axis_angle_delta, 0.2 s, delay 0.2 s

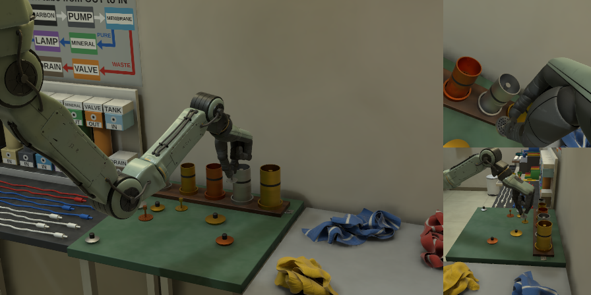R 764 19 152, 4 1 -100, 100 8 4, 0, tips 19 41 148, 23 66 150, 8 52 78, -13 50 69. Base. Camera -595 -1107 895, 71 61 -36, 64 -77 -4

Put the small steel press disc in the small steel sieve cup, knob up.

position: 0.3 9.6 0.8; rotation: 0.01 0.95 0.32 0.3; gripper: 0.0; thumb: 0.1 1.1 -0.3; index: 0.2 -1.2 -0.4; middle: 0.0 0.1 -0.2; ring: -0.1 0.2 -0.1
base: 0.0 0.0 0.0
